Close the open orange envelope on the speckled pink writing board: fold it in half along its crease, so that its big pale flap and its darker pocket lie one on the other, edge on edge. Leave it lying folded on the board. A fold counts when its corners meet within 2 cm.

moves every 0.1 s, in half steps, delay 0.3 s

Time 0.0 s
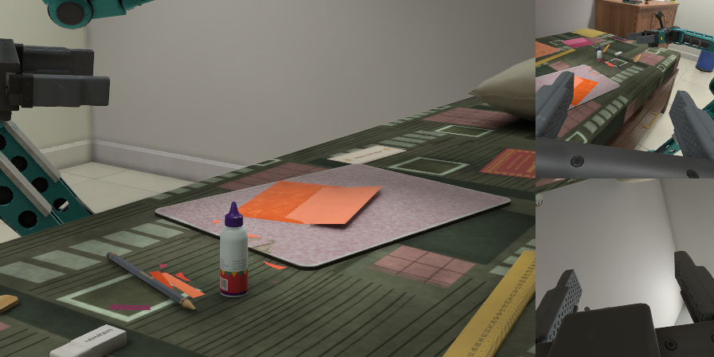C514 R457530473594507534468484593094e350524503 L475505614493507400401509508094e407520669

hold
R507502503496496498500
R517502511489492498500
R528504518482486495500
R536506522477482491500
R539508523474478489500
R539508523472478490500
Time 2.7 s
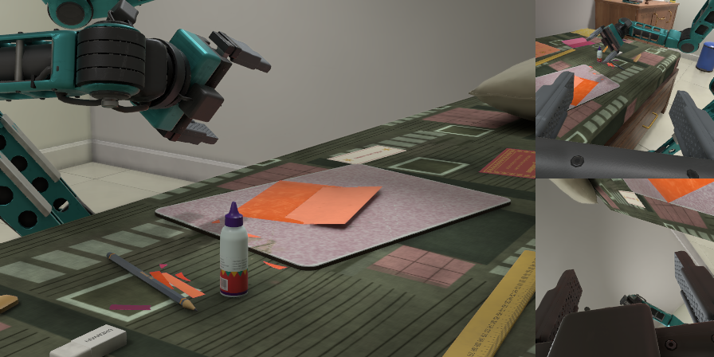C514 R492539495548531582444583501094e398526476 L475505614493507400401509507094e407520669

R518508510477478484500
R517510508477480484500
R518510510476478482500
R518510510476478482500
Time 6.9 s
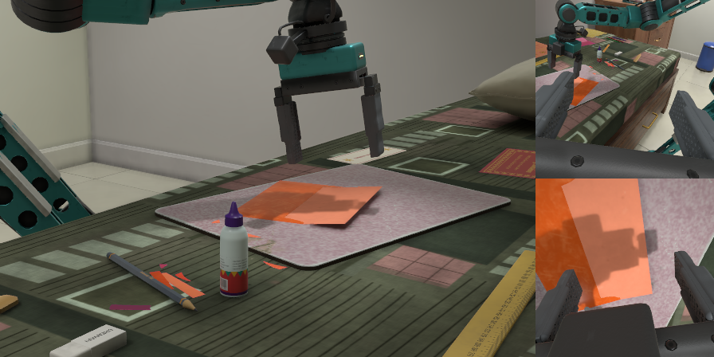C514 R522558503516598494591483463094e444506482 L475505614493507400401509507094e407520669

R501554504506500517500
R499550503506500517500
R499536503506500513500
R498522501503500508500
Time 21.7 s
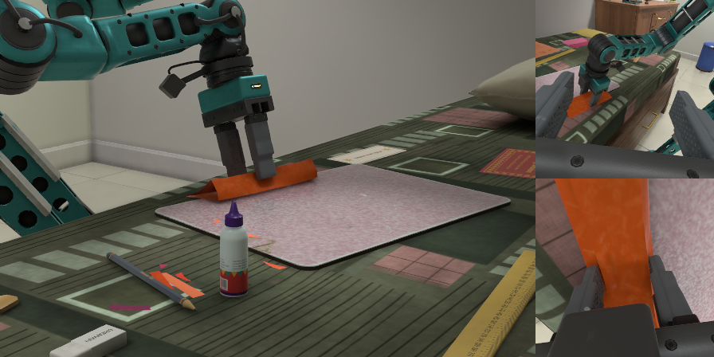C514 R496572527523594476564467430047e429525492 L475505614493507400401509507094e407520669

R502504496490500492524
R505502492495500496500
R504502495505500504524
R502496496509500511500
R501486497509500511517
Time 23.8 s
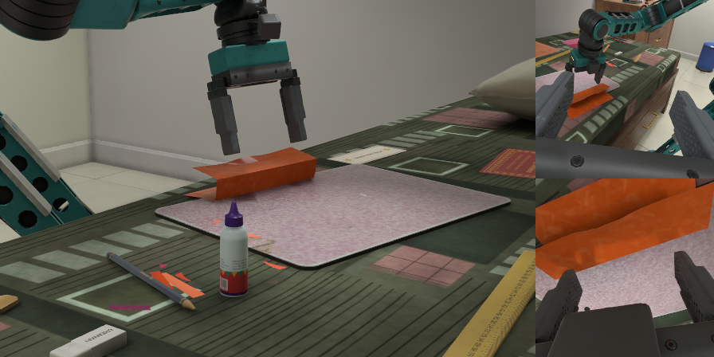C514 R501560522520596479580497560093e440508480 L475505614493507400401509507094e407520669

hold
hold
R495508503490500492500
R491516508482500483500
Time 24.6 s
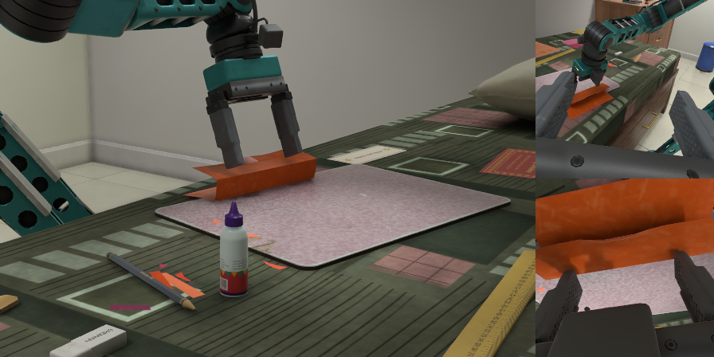C514 R500564523528591470574500568093e440509481 L475505614493507400401509507094e407520669

R491510508503500501500
R492508510504500502500
hold
R498500501
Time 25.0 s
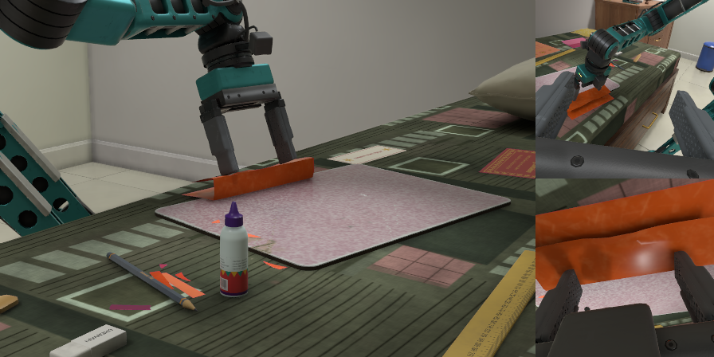C514 R498567525528591469574500568093e439511483 L475505614493507400401509507094e407520669

hold
R500500500
R502500499501500502500
R504494495506500506500
R510486489511500510500
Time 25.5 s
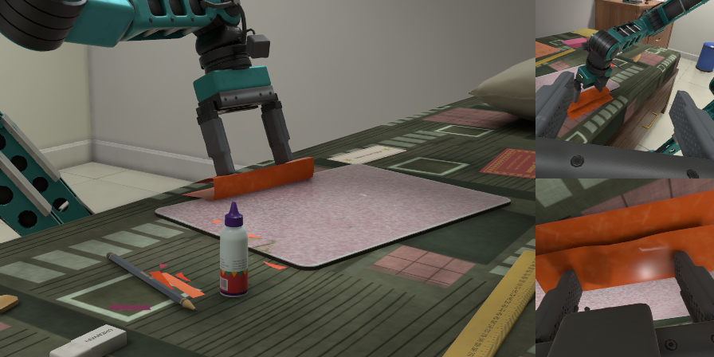C514 R497567526528591470574500568093e439511483 L475505614493507400401509507094e407520669

R513484487514500515500
R513486487518500517500
R514494484518500517500
R514502484515500512500
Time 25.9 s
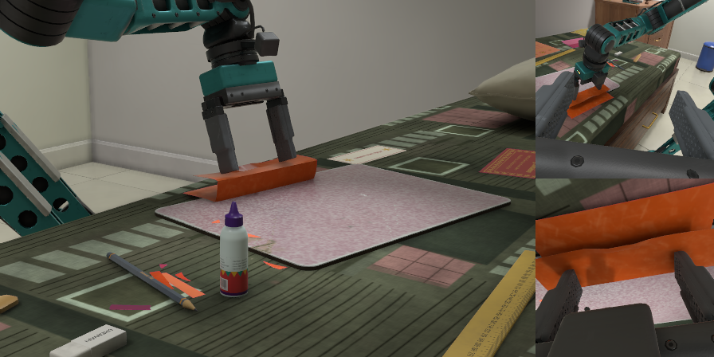C514 R499565524521595477574500568093e440509481 L475505614493507400401509507094e407520669

R508504490
R503502498501500502500
hold
hold
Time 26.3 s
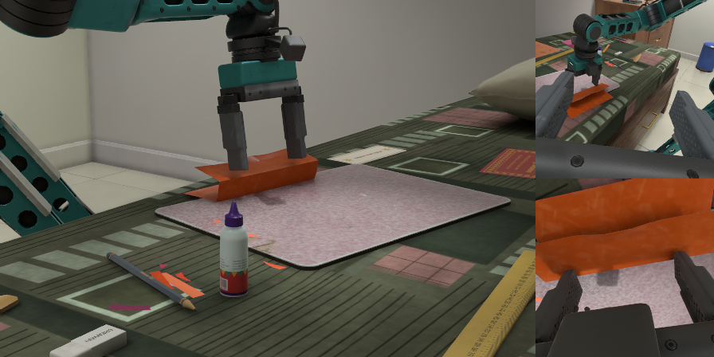C514 R502565521512598487574500568093e440507479 L475505614493507400401509507094e407520669

R500502500494500494500
R501506502491498489500
R497510507493498493500
R494510509495500496500
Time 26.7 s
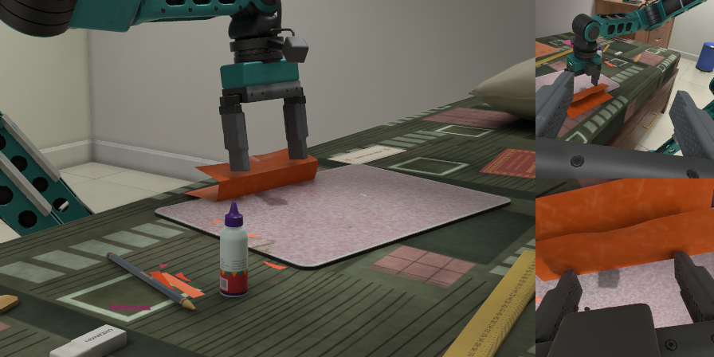C514 R502565521514598485574500568093e440507479 L475505614493507400401509507094e407520669

R493506507
R493504507
R493506507501500502500
R493506507502500503500
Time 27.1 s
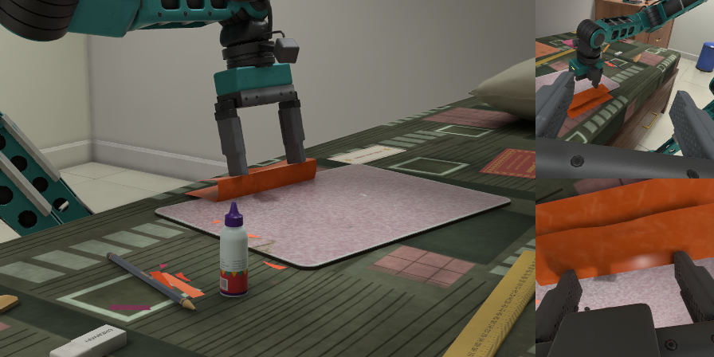C514 R501566523518597481573500568093e440508480 L475505614493507400401509507094e407520669

hold
hold
R500502500
hold
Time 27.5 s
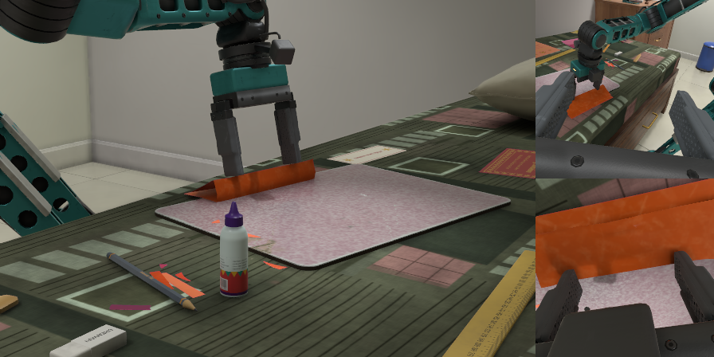C514 R500567524516597482573500568093e440509481 L475505614493507400401509507094e407520669

hold
R497504502
R494506506
R493506507501500502500
R494506506504500502500
R494506506504500502500
R496506505502500503500
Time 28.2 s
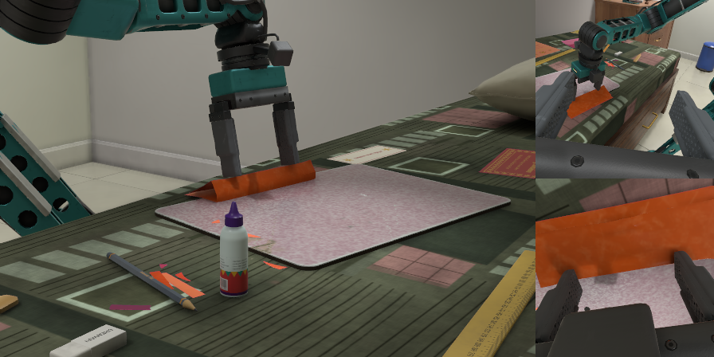C514 R499568525516597482573500568093e440509481 L475505614493507400401509507094e407520669

R498504504
hold
hold
R504496495
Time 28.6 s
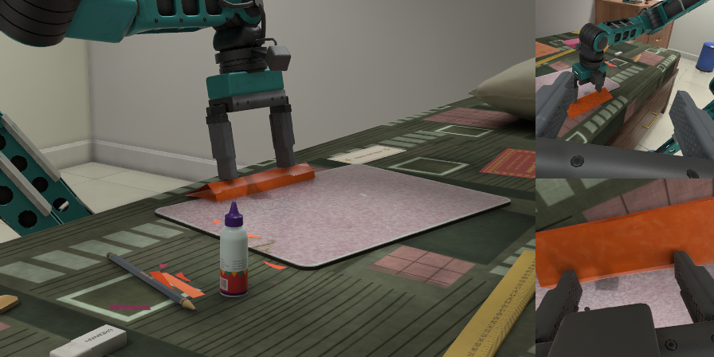C514 R498569526514598484573500568093e439510481 L475505614493507400401509507094e407520669

R507492493
R508490490503500501500
R508490490504500502500
R507488493504500502500
R507488496502500503500
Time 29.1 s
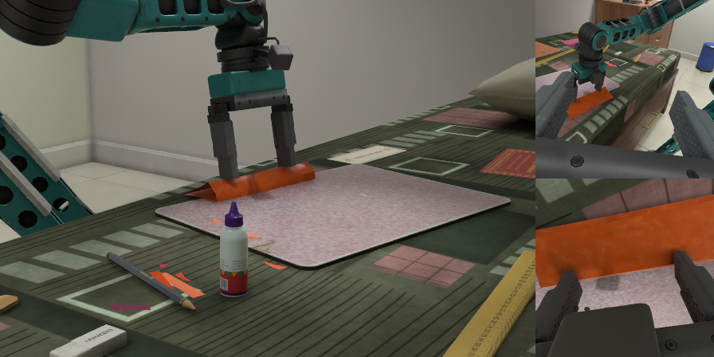C514 R499568525514598485573500568093e440509481 L475505614493507400401509507094e407520669

hold
R502498499
hold
hold
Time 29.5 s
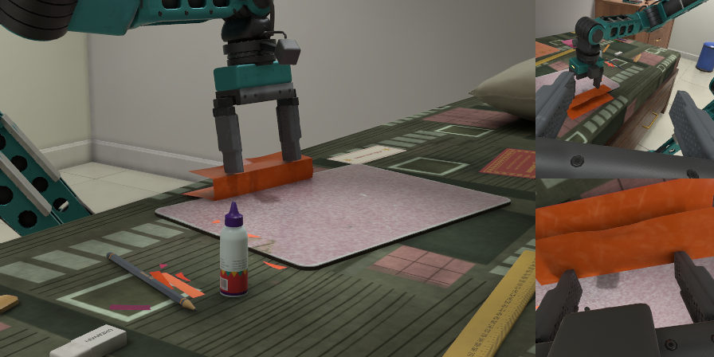C514 R500565523512598487573500568093e440508480 L475505614493507400401509507094e407520669

hold
R506504494506500506500
R511508488512500511500
R509506492514500510500
R500506500511500510500
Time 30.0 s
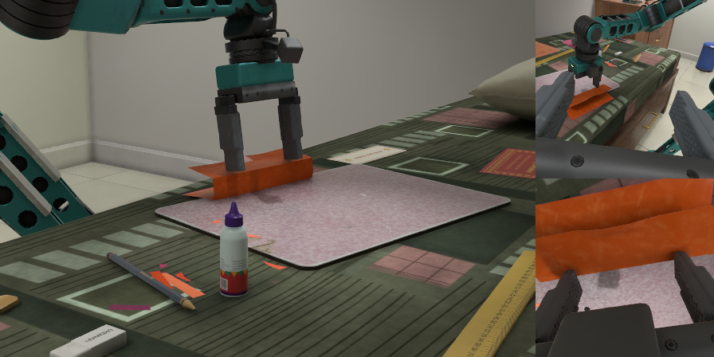C514 R500565523511599488573500568093e440508480 L475505614493507400401509507094e407520669

R493506504508500509500
R493506507511500510500
R491508508513500513500
R491510508514500515500
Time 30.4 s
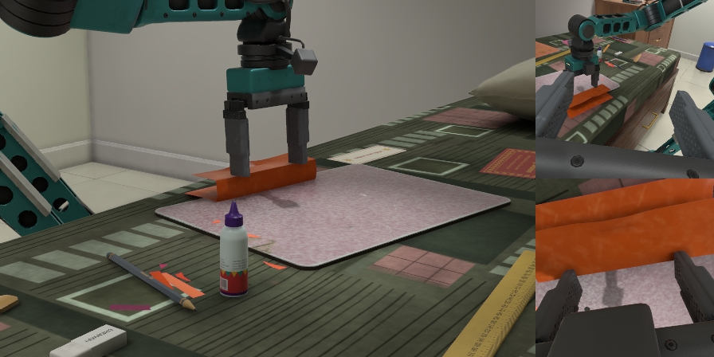C514 R502567522503600497573500568093e441507480 L475505614493507400401509507094e407520669

R492510510517500515500
R492510510521500517500
R491514508522500519500
R493514507520500520500
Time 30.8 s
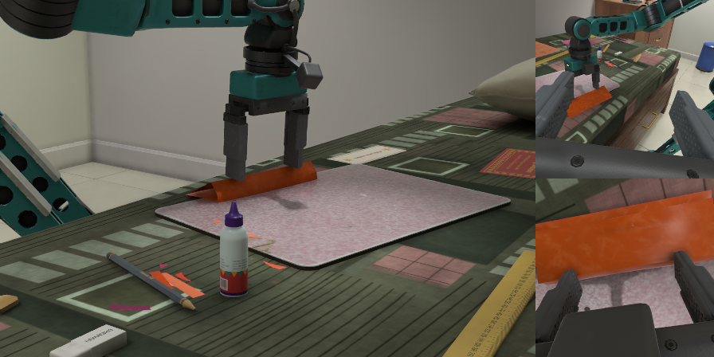C514 R500568524493600507573500568093e441508481 L475505614493507400401509507094e407520669

R496508505513500513500
hold
hold
hold
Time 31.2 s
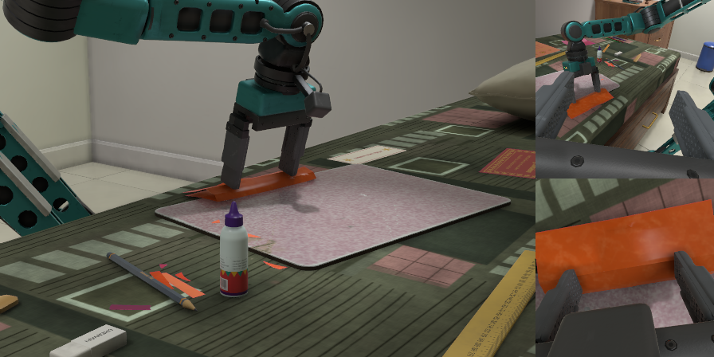C514 R498571526479595522573500568093e443509484 L475505614493507400401509507094e407520669

R500504500
R499506498
R499508498
R501508497
hold
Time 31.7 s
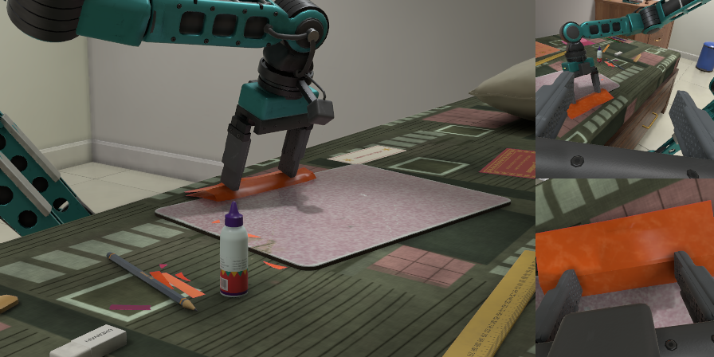C514 R498571526479595523573500568093e443509484 L475505614493507400401509507094e407520669

hold
hold
R502498499494500494500
R502492496488500489500
R504488495482500483500
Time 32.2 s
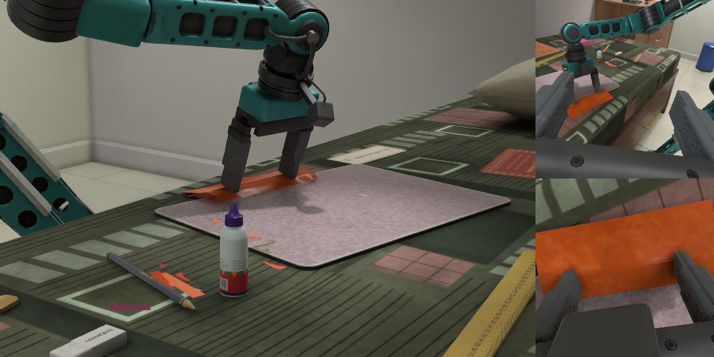C514 R498571526479595523573500568093e443509485 L475505614493507400401509507094e407520669

R506482494477500479500
R503474498477500479500
R500470500480500480500
R500480500487500487500
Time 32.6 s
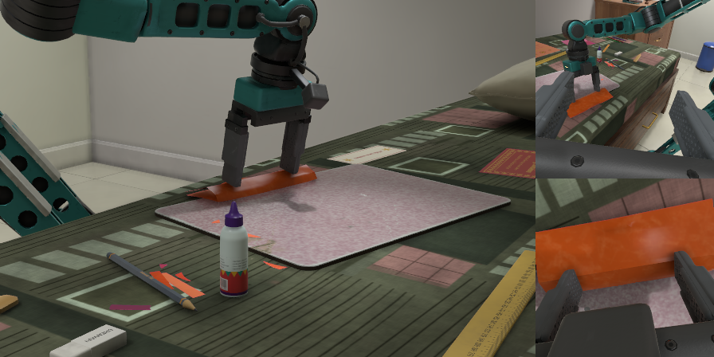C514 R499569525491599510573500568093e441508481 L475505614493507400401509507094e407520669

R500494500
hold
hold
hold
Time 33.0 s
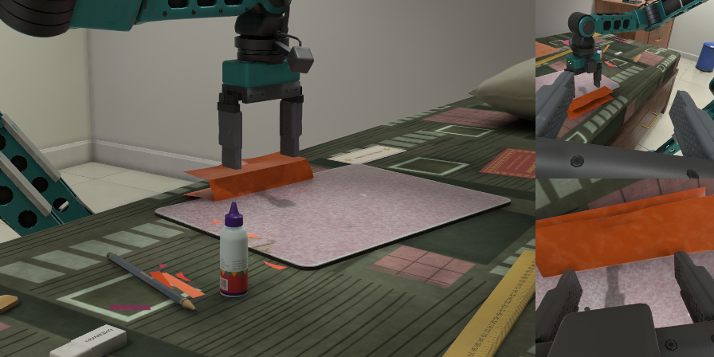C514 R499564525500600500573500568093e441507480 L475505614493507400401509508094e407520669

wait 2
R493494507500516500500
R485488514500532500500
R483490518500536500500
R486494516500540500500
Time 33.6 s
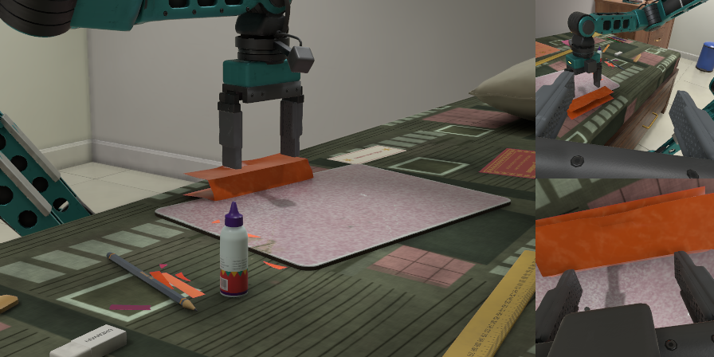C514 R499564525500600500575500567093e440507480 L475505614493507400401509507094e407520669

R489498509500566500500
R496500505500592500500
R500502500500604500500
R500502500501606502500
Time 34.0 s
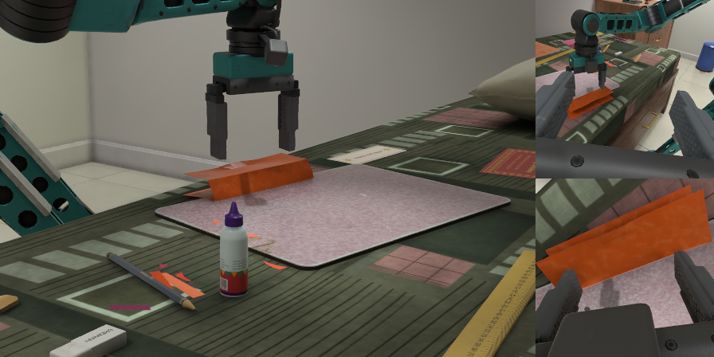C514 R496562528500600500592499540093e439510481 L475505614493507400401509507094e407520669

R500500500501606502500
R500502500501600502500
R498512501508570512500
R498524501518534520490
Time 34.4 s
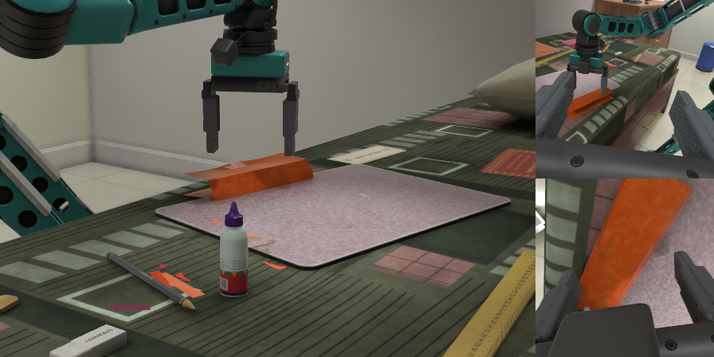C514 R495562529500600501593500463093e436515485 L475505614493507400401509507094e407520669

R498530501520512520500
R499528503518502517481
R501522502512498511500
R500516500506498506500
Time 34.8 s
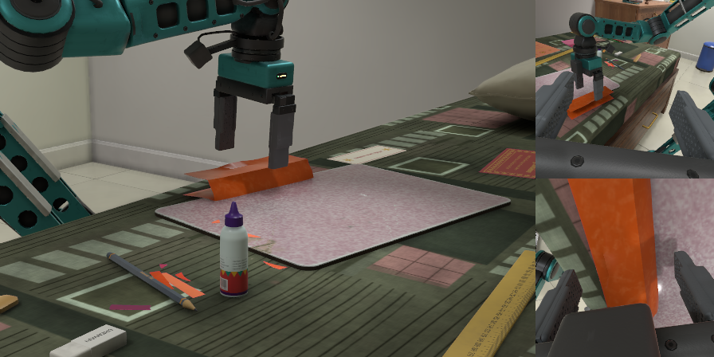C514 R495566529491599510567513427093e436518488 L475505614493507400401509507094e407520669

hold
R500502500
hold
hold
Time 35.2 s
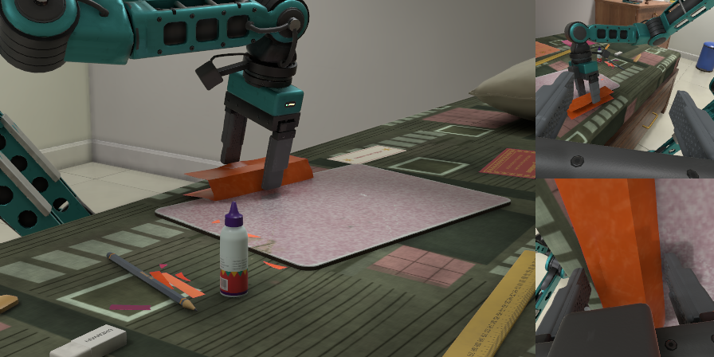C514 R495570529483597518566524429074e437518490 L475505614493507400401509507094e407520669

R483500485499500498500
R466500470498500497500
R464502466496500498500
R473502472496500498493
R483502485
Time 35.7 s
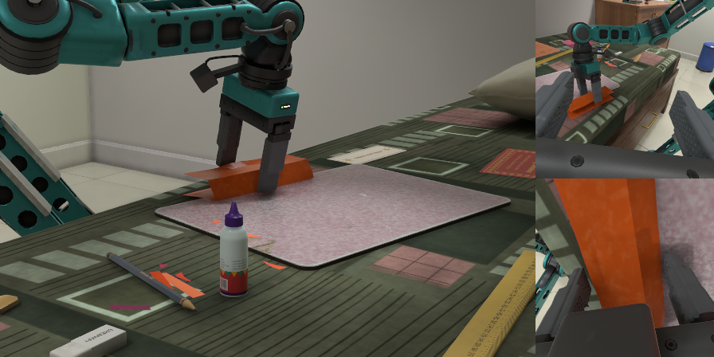C514 R491571526485597517566522429074e433518486 L475505614493507400401509507094e407520669

R494502494500500500489
R499502498
R501502497499500498496
R502504499494500494500
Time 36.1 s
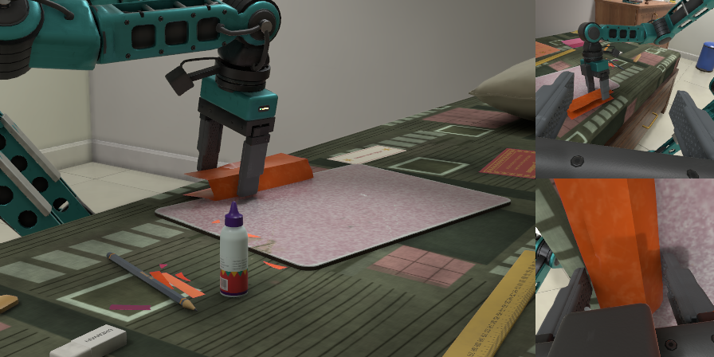C514 R487571522486598515567521428063e429519482 L475505614493507400401509507094e407520669

R502506499490500492500
R500504500494500494500
hold
R502500499499500498500
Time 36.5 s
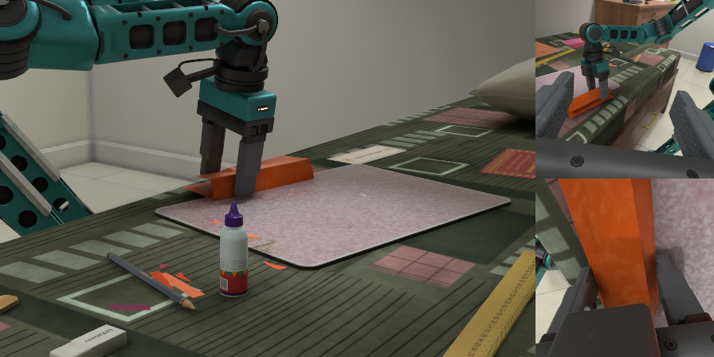C514 R488572521490599511567515428059e428519481 L475505614493507400401509507094e407520669

hold
hold
hold
R500502500494500494497
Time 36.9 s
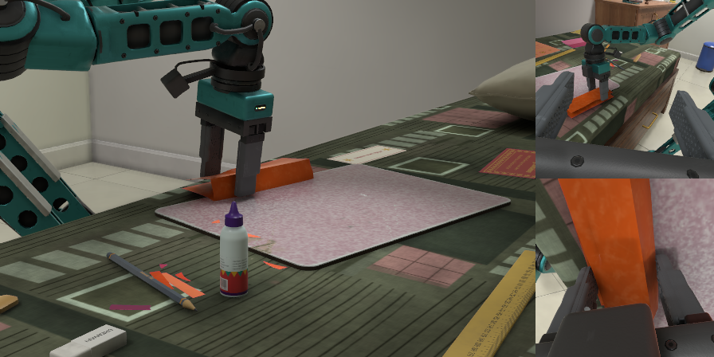C514 R488572521491599510568513427059e428519481 L475505614493507400401509507094e407520669

R502504499488500489493
R503506498488500489500
R503506498490500492500
R502502499494500494500
R500500500
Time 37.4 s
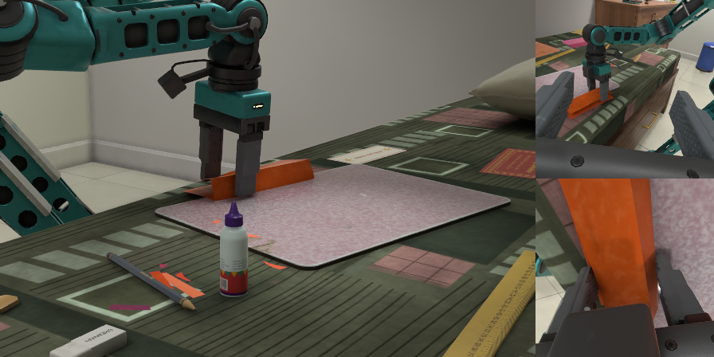C514 R488572521497600504568506427052e427519481 L475505614493507400401509507094e407520669

hold
hold
R501500497500500500494
R504502495
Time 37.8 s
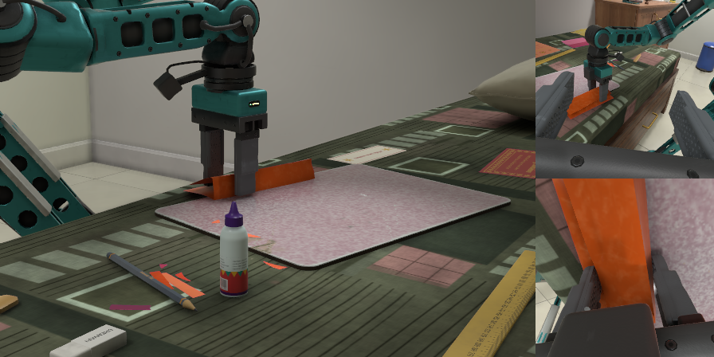C514 R488573521500600501568501427052e427519481 L475505614493507400401509507094e407520669

R507500493
R510498489
R516498480
R525500472
R531500468
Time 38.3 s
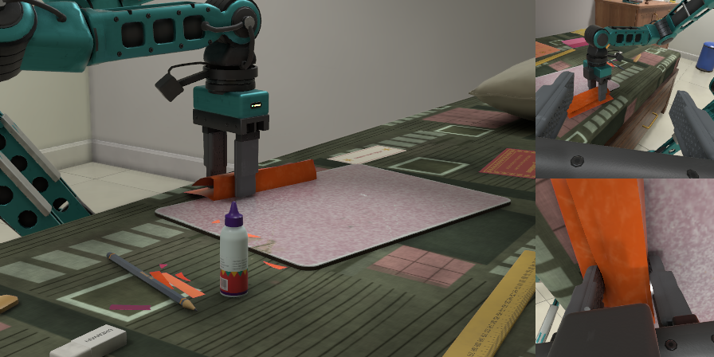C514 R489573520500600501568501427047e427519480 L475505614493507400401509507094e407520669

R534498464
R531500468499500498500
R524500475
R513500487
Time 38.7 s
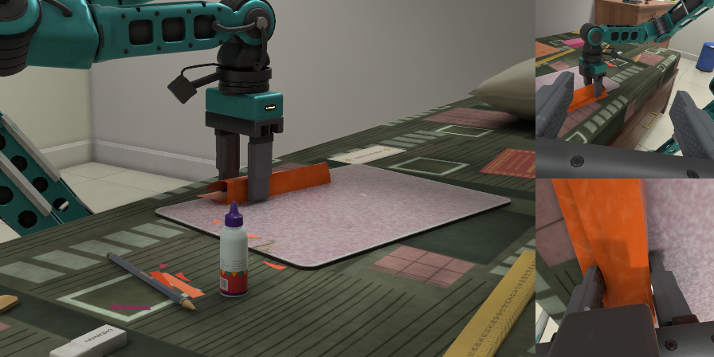C514 R495573513500600501568501427047e430517480 L475505614493507400401509507094e407520669

R504500495
hold
hold
R497500502502500503508
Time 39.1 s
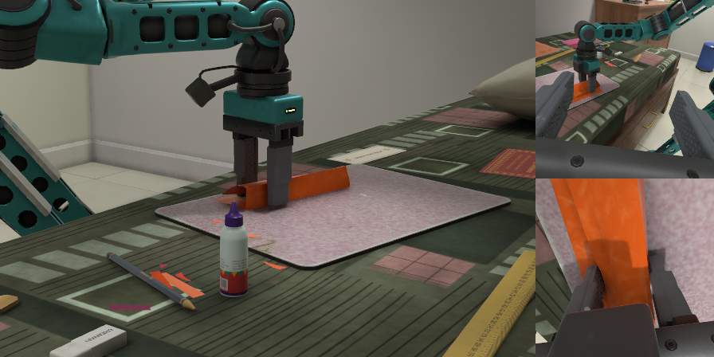C514 R500573509500600500568500427047e431515480 L475505614493507400401509507094e407520669

R496498505503500505522
R495496508506500506500
R494494506505500504528
R496490505500500500500
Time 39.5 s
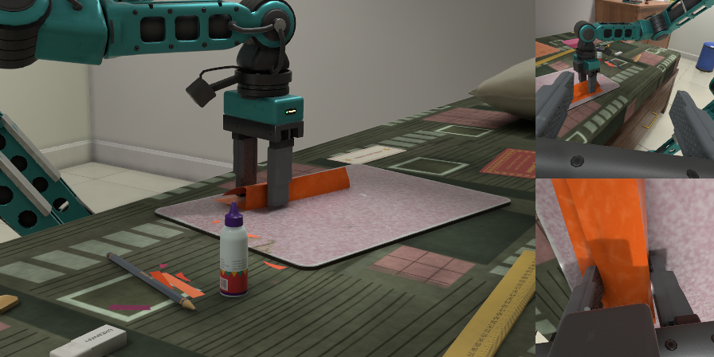C514 R499573509499600502568502427057e432515480 L475505614493507400401509507094e407520669

R496488505496500498500
R497492502496500498500
hold
hold
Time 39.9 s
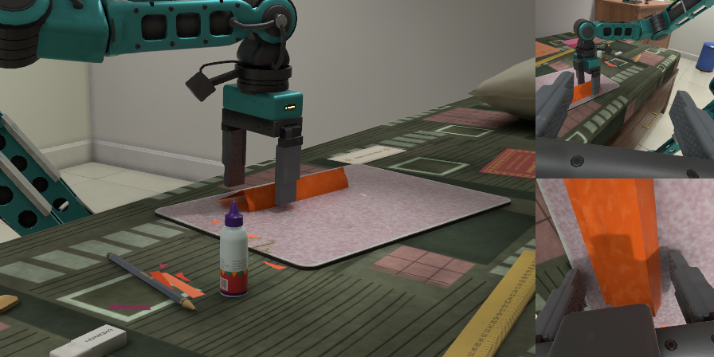C514 R498571511498600502568503427085e432515480 L475505614493507400401509507094e407520669

hold
R500478500494500494509
R499452498488500489500
R493432500483500485500
R485422503480500480500
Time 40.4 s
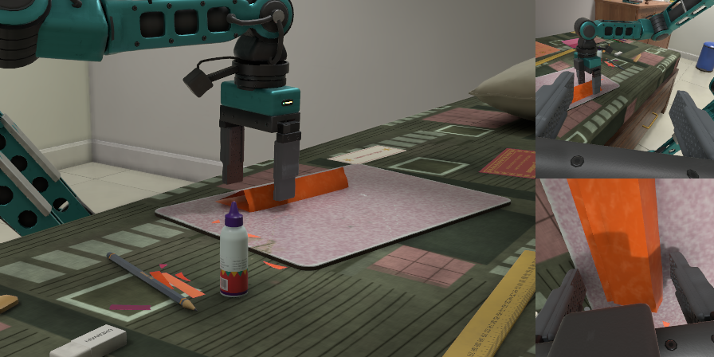C514 R498570510499600501568502427085e431515479 L475505614493507400401509507094e407520669

R476422506477500479500
R469430511478500481500
R472446511482500483500
R475466509488500489500
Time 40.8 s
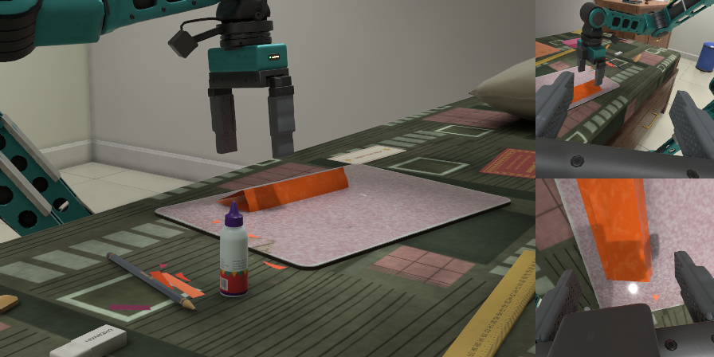C514 R495554511513598487567482428094e430512474 L475505614493507400401509508094e407520669

R484484505494500494500
hold
hold
hold
